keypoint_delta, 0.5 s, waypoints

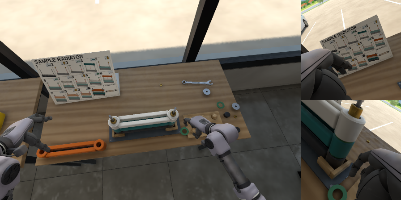R 219 791 201, -15 98 -10, -47 2 88, 28, tips 16 17 109, 24 77 112, 5 44 74, -11 40 66, -27 37 59. L -382 538 123, 19 98 6, 30 0 -95, 96, tips 15 12 123, 26 -105 124, 5 -106 125, -16 -106 122, -40 -102 103. Base. Head -17 64. Camera 874, 0 90 44, 100 0 0

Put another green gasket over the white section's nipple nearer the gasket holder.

R484526474506501500507502511t500498500i500500497m500500500r500500501l500500501 L500500500 B500500500 E500500
